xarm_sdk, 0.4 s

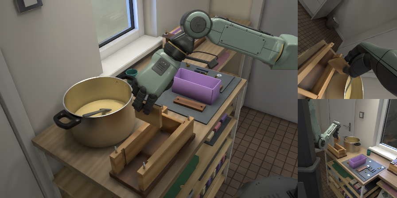R 635 -111 215, 26 -31 -91, 77 64 0, 6, tips 19 43 148, 32 68 150, 8 69 149, -14 51 68. Base. Camera 757 498 703, -17 -78 -60, -97 24 -4
arm.set_servo_cartesian([635.4, -111.0, 215.1, -179.9, 23.9, 129.9])
arm.set_gripper_position(44)
arm.move_thumb(19.2, 43.0, 148.4)
arm.move_index(31.6, 67.6, 150.1)
arm.move_middle(7.5, 68.5, 149.4)
arm.move_ring(-13.9, 51.3, 67.7)
base.move(0.0, 0.0, 0.0)

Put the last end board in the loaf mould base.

arm.set_servo_cartesian([687.8, -48.1, 192.9, -180.4, 23.7, 129.7])
arm.set_gripper_position(0)
arm.move_thumb(22.4, 71.2, 137.4)
arm.move_index(28.3, 52.2, 144.1)
arm.move_middle(6.8, 54.9, 142.6)
arm.move_ring(-13.8, 50.9, 67.9)
